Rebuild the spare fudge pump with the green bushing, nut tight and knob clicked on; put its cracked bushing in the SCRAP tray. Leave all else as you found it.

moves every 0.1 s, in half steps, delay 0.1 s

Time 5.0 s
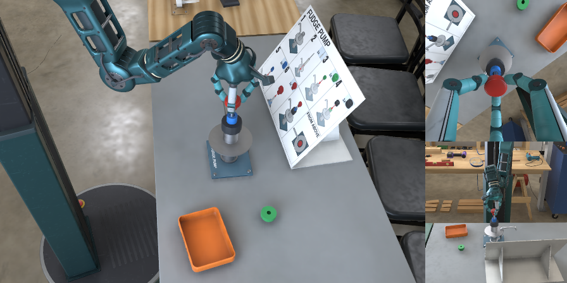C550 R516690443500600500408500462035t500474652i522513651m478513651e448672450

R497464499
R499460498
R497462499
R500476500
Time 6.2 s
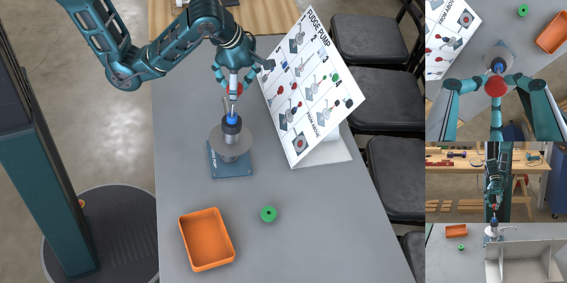C550 R518683447510599500409509459034t500474651i521512651m478513651e445672451

R521540558503488453500
R522542560502486451500
R524544559503486450500
R525544557503488450500
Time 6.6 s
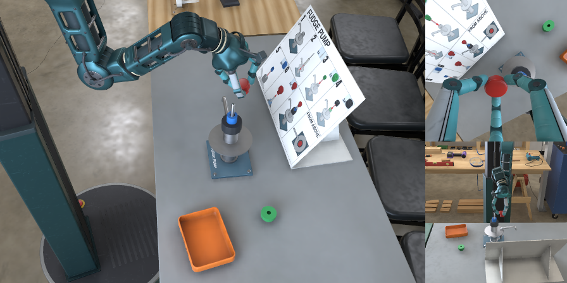C550 R523690457537593503419534452034t500474651i521512651m478513651e430675455

R525544557504488452500
R524542556503488453500
R518536543503492460500
R513526527501496473500
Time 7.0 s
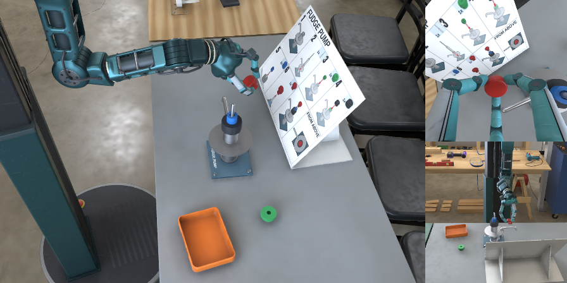C550 R529698470566575510440559447034t500474651i521512651m478513651e415675456

R507514515502498484500
R503504505501498494500
hold
hold
